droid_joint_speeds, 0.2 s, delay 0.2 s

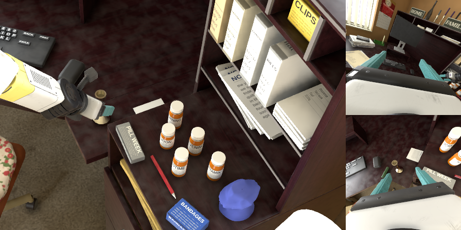R joints 62 15 -6 124 119 10 49, 336 -663 957, 39 -48 -79, -80 -60 -3, 80. L joints -11 17 -4 143 132 65 23, 549 -81 1130, 62 -78 -8, -75 -62 22, 110. Camera -506 -354 2148, 49 -33 -81, -46 -89 8

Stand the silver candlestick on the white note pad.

[-0.34, 0.44, -0.06, -0.46, 0.02, -0.31, 0.18, 0.27, 0.00, 0.00, 0.00, 0.00, -0.01, 0.00, 0.00, 0.00]
